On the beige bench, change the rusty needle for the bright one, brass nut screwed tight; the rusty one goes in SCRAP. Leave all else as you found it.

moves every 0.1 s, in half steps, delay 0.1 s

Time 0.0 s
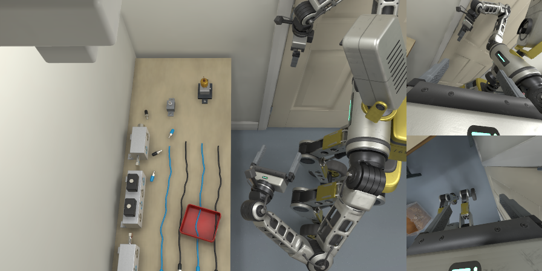C567 R564830475500600500521500598110e625742496 L542810370545507589583459462110e569849293

hold
B500500503
B501500512
B502500524
B503500536
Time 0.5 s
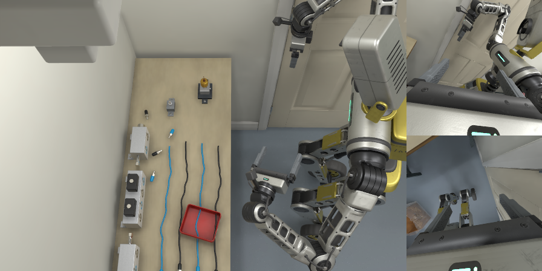C567 R562830474500600500519500598110e623742496 L543810368542507590584459464110e571849292

R499500498 B503500546
L501500497 B504500555
R499500498 B504500563
B505501570
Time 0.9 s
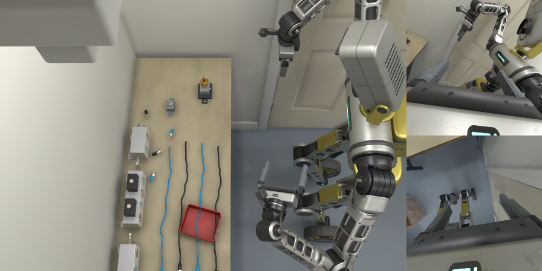C567 R549830464500600500504500600110e608742495 L546810356528507596588459477110e583849286

B505501574
B505500576
B505500577
B505500576
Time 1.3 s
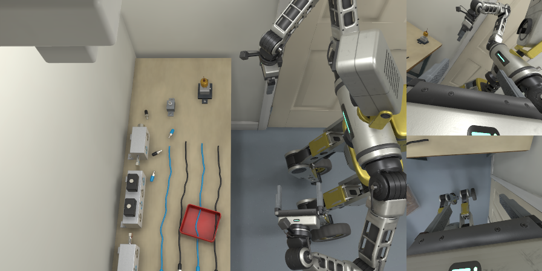C567 R533830445500600500482500598110e584742489 L554810339506507600591459497110e606849280

B505501573
B505500568
B505500561
B504500552
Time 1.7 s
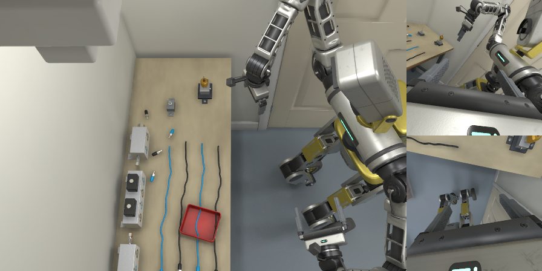C567 R522830424500600500461500592110e562742478 L566810326484507599590459517110e630849279

B503500542
B502500532
R500500502 L500500502 B501500521
L498500502 B501500509
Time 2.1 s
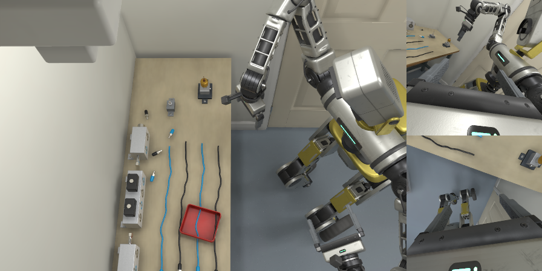C567 R518830412500600500450500587110e550742469 L573810319473507596587459528110e644849281

R500500502 B507500501
R500500502 B521500499
B536500500
B548500500
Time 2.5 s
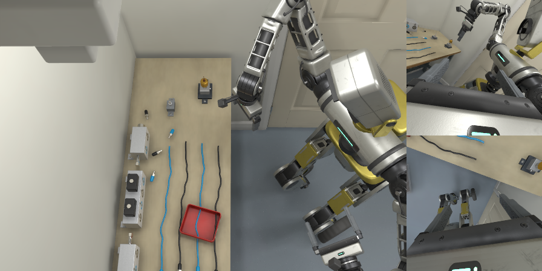C567 R514830409500600500450500586110e546742466 L569810317472507596587459528110e642849280

B554500500
B556500500
B551500500
B542500500
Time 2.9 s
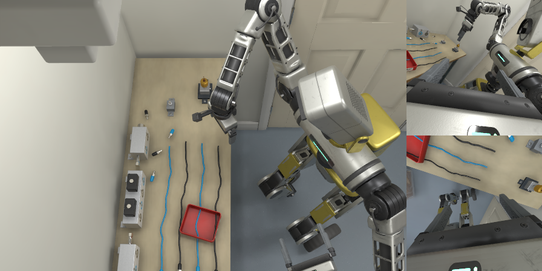C567 R493830397500600500450500586110e526742455 L548810304472507596587459528110e623849268

B529500500
B513500500
B502500496
B499500486
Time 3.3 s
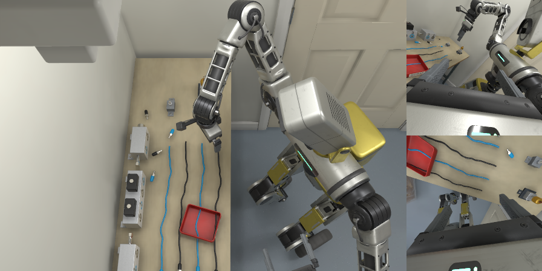C567 R483831391500600500450500586110e514742448 L538810299472507596587459528110e611849261

B500500473
B502500462
R500500502 L498500502 B504500452
B505500443
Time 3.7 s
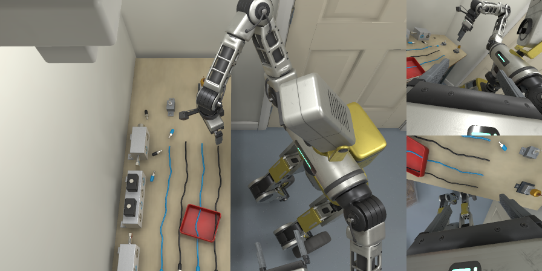C567 R486830400500600500458500591110e520742453 L532810303481507598589459520110e603849259

B505500435
B505500429
B506500425
R500500502 B506500423
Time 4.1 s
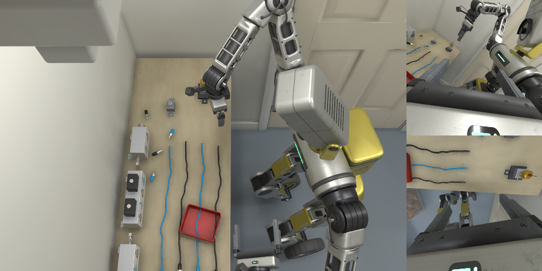C567 R491830419500600500477500597110e535742462 L517810314501507600591459502110e578849257

B506499423
B505499425
B505500429
L500500500 B504500434
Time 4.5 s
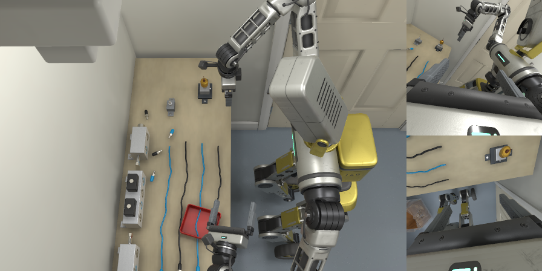C567 R502830438500600500500500600110e555743471 L503810330524507597589459480110e549849261

B504500441
B504500450
R499500498 B503500460
B502500471
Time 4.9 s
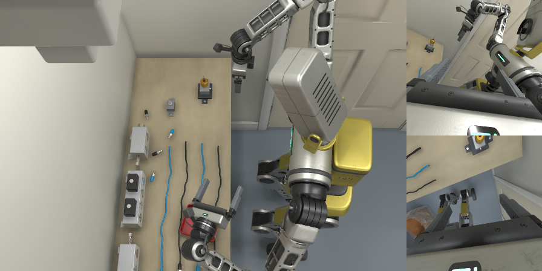C567 R513830450500600500517500599110e571743473 L495810344540507591584459466110e528849268

L501500497 B501500483
R499500498 L500500497
hold
hold
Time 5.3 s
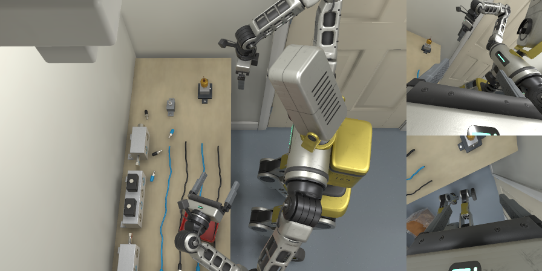C567 R516830452500600500521500598110e577742473 L494810347544507589583459462110e521849271

hold
R489508505500506500460e487508509
R475516510500514500460e472516520
R459524515500522500465e456524527
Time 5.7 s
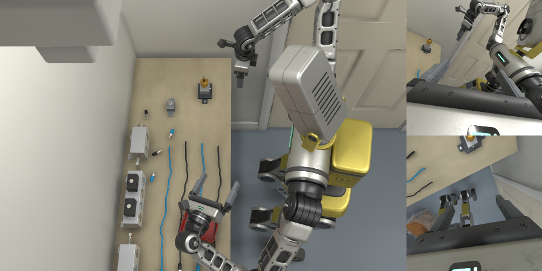C567 R514832453500600500524500597080e575743474 L494810347544507589583459462110e521849271

R447530519500528500500e445530530
R440536523500532500500e441536528
R439538525500534500500e440540526
R438538523501534502500e442540522
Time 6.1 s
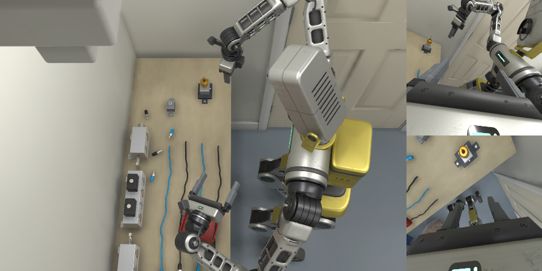C567 R502839458501600500545500589060e564749480 L494810347544507589583459462110e521849271

R436538524500534503500e445542520
R436538524498534501500e447546516
R437536526500534500500e449548515
R440534523501532502500e452550512
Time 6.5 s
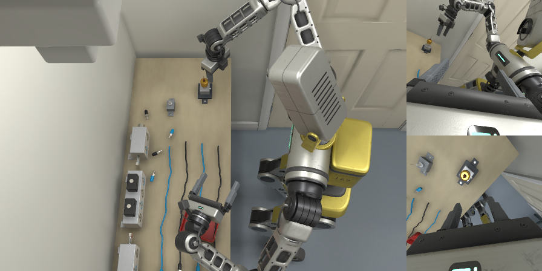C567 R489847463501600500566500575060e551759484 L494810347544507589583459462110e521849271

R445532520501530502500e458538503
R459526515500522500500
R471516511500522500500
R486508505501554502500e490506497
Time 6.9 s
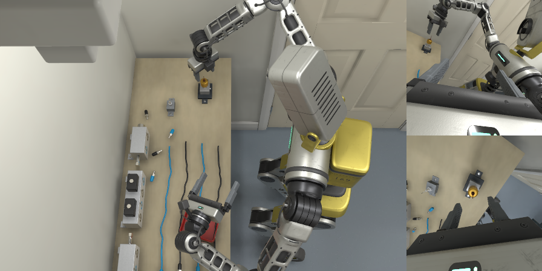C567 R478853467501600500580499560060e541767485 L494810347544507589583459462110e521849271

R497502502501590502500
R500500500498606501500e501500502
R499498498498610501500e502502503
R500500500500612500500e502502503
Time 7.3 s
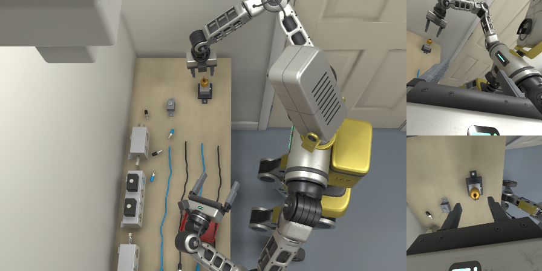C567 R477854467500600500600500498060e540767484 L494810347544507589583459462110e521849271

R500500500500612500500e500500500
R502500499500610500500e500500500
R500500500500610500500e500500500
R500500500500612500500e500500500
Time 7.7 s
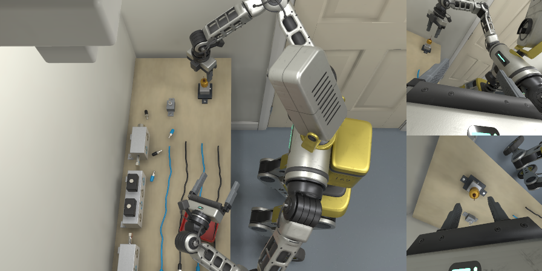C567 R477854467500600500566500425060e540768484 L494810347544507589583459462110e521849271

R500500500500612500500e499498498
R500500500500610500500e500500500
R500500500500610500500e500500500
R500500500500612500500e500502500
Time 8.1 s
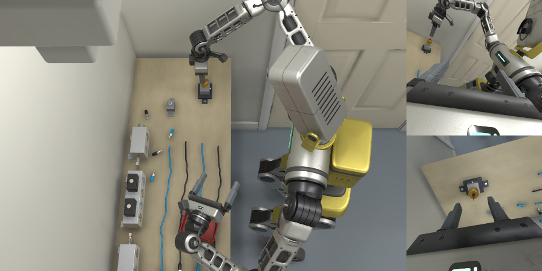C567 R477854467500600500488500401060e540768484 L494810347544507589583459462110e521849271

R500500500500604500500e500500500
R500500500500564500500
R500500500500524500500
R500500500
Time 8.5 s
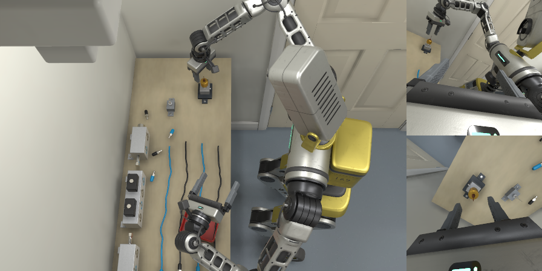C567 R477854467500600500434500425060e540767484 L494810347544507589583459462110e521849271

hold
hold
R502520499499498498482
R503544500
R504562502
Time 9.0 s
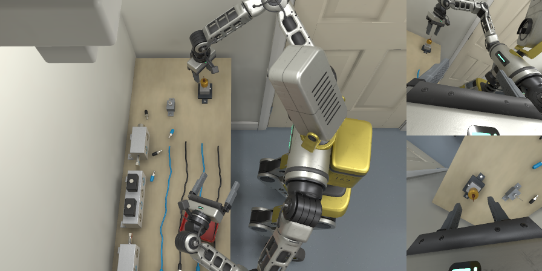C567 R477855467500600500434500425058e539768484 L494810347544507589583459462110e521849271

R503568500
R500562500
R500548500
R500526500
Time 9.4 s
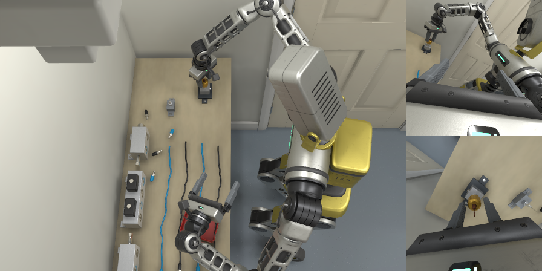C567 R478869467501600500434500425042e534773484 L494810347544507589583459462110e521849271

hold
hold
R500498500500500500460
R500500500500500500460
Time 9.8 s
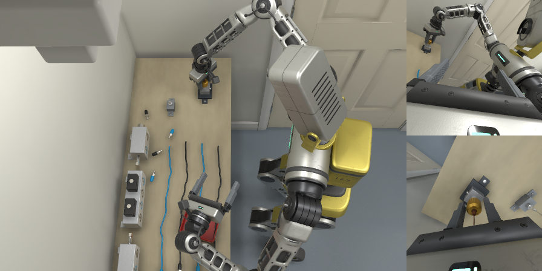C567 R478872467500600500434500425042e533775484 L494810347544507589583459462110e521849271

R500500500500500500463
R500500500
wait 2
R500500500500456500500
R500500500500410500500e510520517
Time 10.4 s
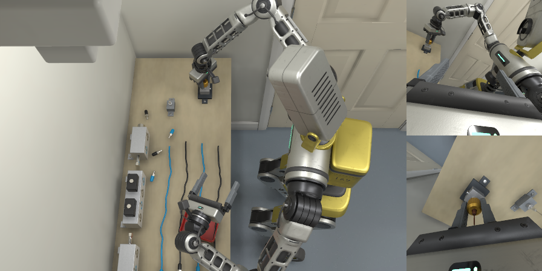C567 R478872468501600500434500425029e533775484 L494810347544507589583459462110e521849271

R500500500498394501500
R500500500498392501500
R500500500498392501500
R499500498498392501500
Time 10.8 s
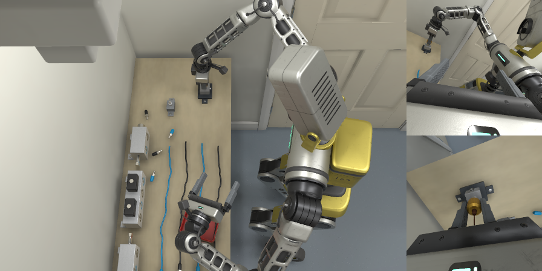C567 R478872468501600500501500400029e535778487 L494810347544507589583459462110e521848271

R499500498498392501500
R499500498498392501500e508518511
R499500498498392501500e502506503
R499500498498392501500
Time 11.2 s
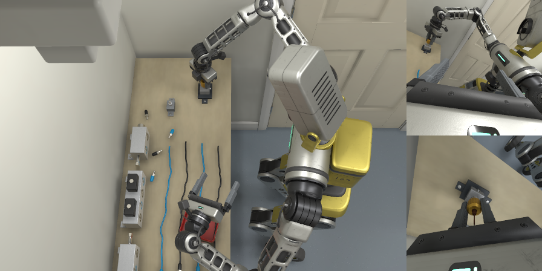C567 R478872468500600501573500432029e536781488 L494810347544507589583459462110e521849271

R499500498498390501500
R500500497497390500500e501502502
R500500497497392500500
R500500497500392500500
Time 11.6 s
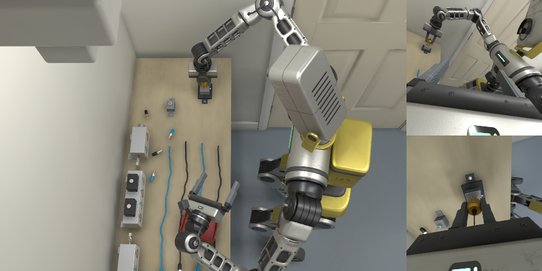C567 R478872468500600500600500507029e536781489 L494810347544507589583459462110e521849271

R500500497500392500500e499498498
R502500499500392500500e496492495
R502500499500392500500
R502500499500396500500
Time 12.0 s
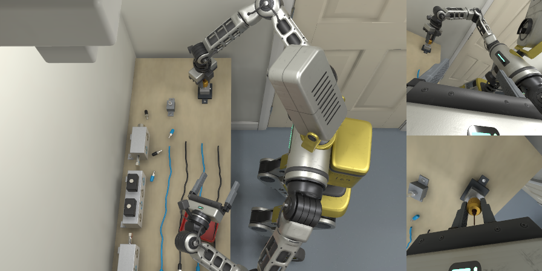C567 R477872468500600500564500577029e536781488 L494810347544507589583459462110e521849271

R502498499500420500500
R502494499500450500500
R502494499500476500500
hold
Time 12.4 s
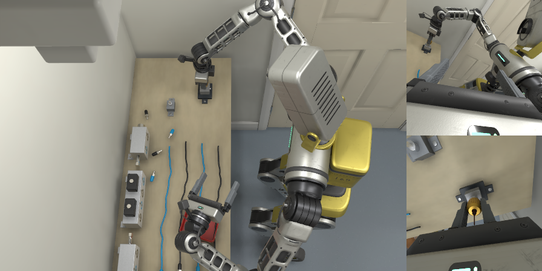C567 R477872468500600500510500600029e537782489 L494810347544507589583459462110e521849271

hold
R502496499500512500512
R502498499500530500500
R500500500500564500500
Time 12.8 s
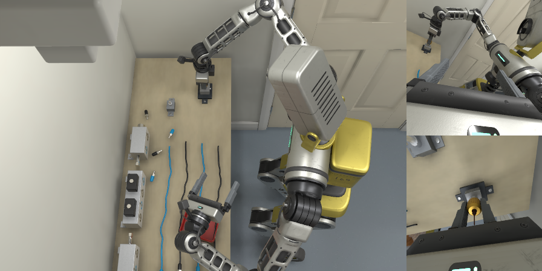C567 R477872468500600500509500600040e537782489 L494810347544507589583459462110e521849271

R500502500499594498500e498496497
R500500500500606500500
R501500502500608500500
R500500500500610500500
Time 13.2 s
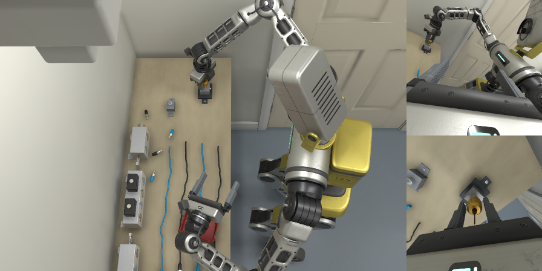C567 R478872467500600500565500576041e536780488 L494810347544507589583459462110e521849271

R500502500500610500500
R500500500500610500500
R500500500500610500500
R498500501500610500500e493484487
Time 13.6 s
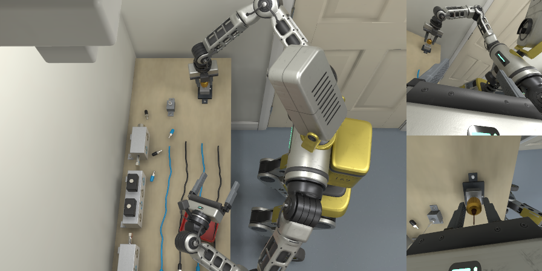C567 R478872467500600500600500504041e535777486 L494810347544507589583459462110e521849271

R500500500500610500500
R500500500500610500500e498496497
R500500500500608500500
R500500500499608498500e502504503
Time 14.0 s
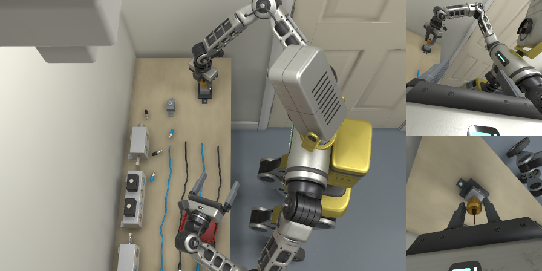C567 R478872467500600500570500429041e533774483 L494810347544507589583459462110e521849271

R500498500500610500500
R501500502502610499500e501502502
R499500498502610499500
R500502500500610500500e501502502
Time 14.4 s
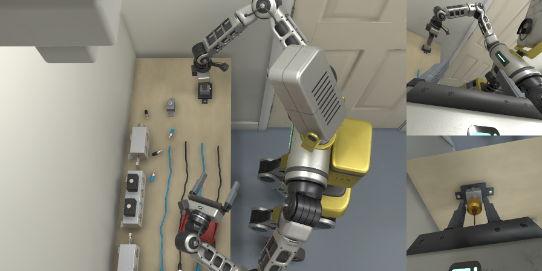C567 R478872468500600500496500400041e533774483 L494810347544507589583459462110e521849271

R500500500500610500500e504504505
R503500500500610500500e505506506
R500500500500610500500e500500500
R500500500500608500500e500500500
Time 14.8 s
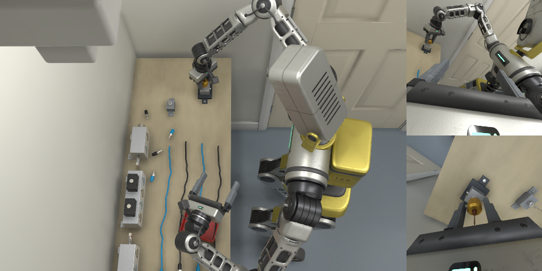C567 R478872468500600500424500435041e533774484 L494810347544507589583459462110e521849271

R498500501500608500500e499498498
R500500500500610500500e498504501
R500500500500610500500
R500500500499610498500
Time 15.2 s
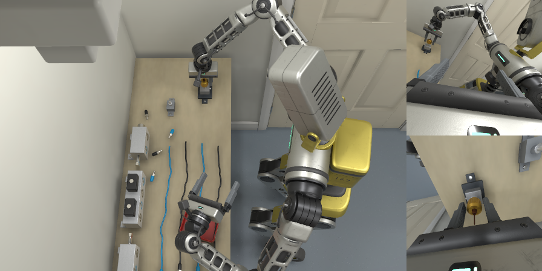C567 R478872468500600500401500512041e533774484 L494810347544507589583459462110e521849271

R499498498499604498460
R500500500500570500500e495490489
R500500500500524500500
R500500500500464500500
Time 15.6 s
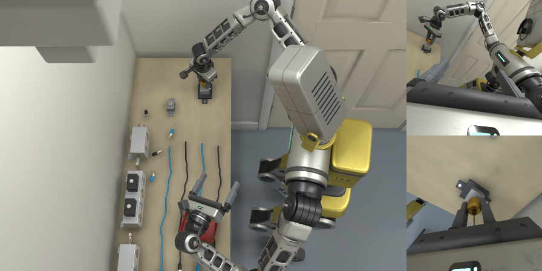C567 R477872468500600500432500573028e532771480 L494810347544507589583459462110e521849271

R500500500500414500500
R500500500500392500500
R500500500500390500500
R500500500500390500500e511522519
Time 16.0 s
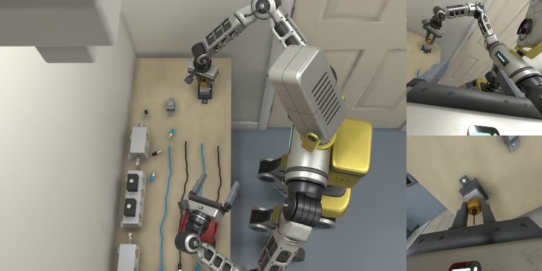C567 R478872468500600500405501531028e533774483 L494810347544507589583459462110e521849271

R500500500500388500500
R500500500498388501500
R500500500498388501500
R500500500498388501500
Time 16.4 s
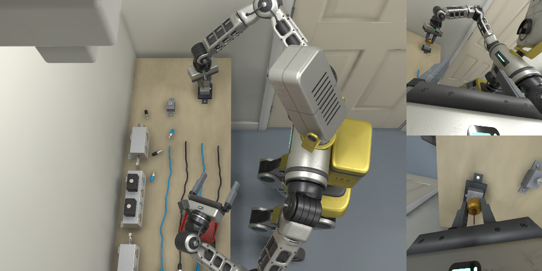C567 R478872468501600500413501451028e535778486 L494810347544507589583459462110e521849271

R500500500498388501500e511518515
R500500500498388501500
R500500500498388501500
R500500500498390501500e501500502
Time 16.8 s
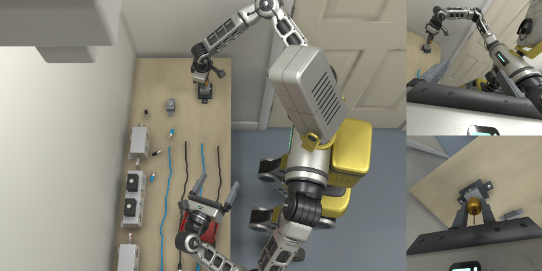C567 R478872468501600500479501402028e536781488 L494810347544507589583459462110e521849271

R500500500498390501500
R500500500498388501500
R500500500497388500500e500502500
R500500500497388500500
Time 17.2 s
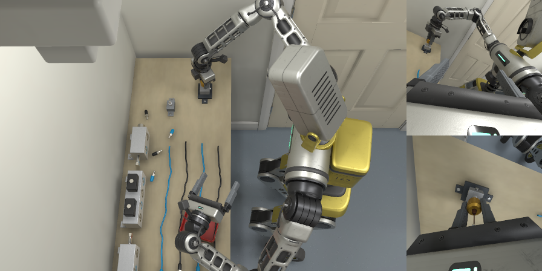C567 R478872468500600501558500419028e536781489 L494810347544507589583459462110e521848271

R500500500497388500500
R500502500497388500500e499498498
R502502499499388498500
R502502499499390498500
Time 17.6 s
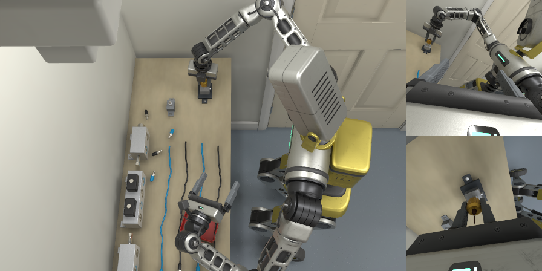C567 R478872468500600500599500489028e536781489 L494810347544507589583459462110e521849271

R502502499499388498500e499498498
R502502499500388500500
R502502499500388500500
R502502499500388500500e500500500
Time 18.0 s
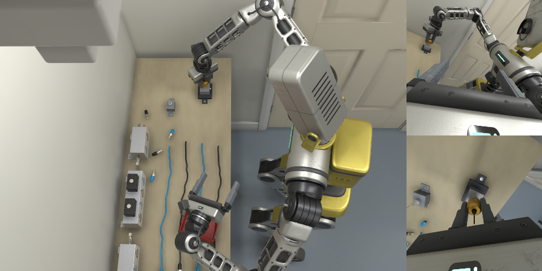C567 R478872468500600500575500566028e536781489 L494810347544507589583459462110e521849271

R502502499500394500500
R500498500500420500500
R500494500500448500500
R502494499500474500500
